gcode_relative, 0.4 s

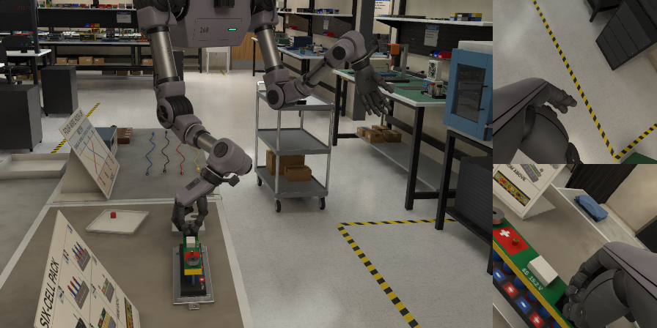R 414 -383 103, -1 -1 -100, -36 -93 2, 8, tips 14 35 124, 21 57 125, 5 58 123, -12 43 55, -28 40 51. L 526 348 388, 81 -4 -58, 45 -61 66, 96, tips 15 12 123, 26 -105 124, 5 -106 125, -16 -106 122, -40 -102 103. Base. Camera 1444 -1174 672, -69 66 -29, 69 72 2

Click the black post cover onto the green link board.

T1 G91 G1 X-0.7 Y0.0 Z6.5 A0.0 B0.0 C0.0 S0.0
T1 M100 (thumb) -1.3 -7.8 6.9
T1 M100 (index) 0.9 4.0 2.5
T1 M100 (middle) 0.0 4.0 2.0
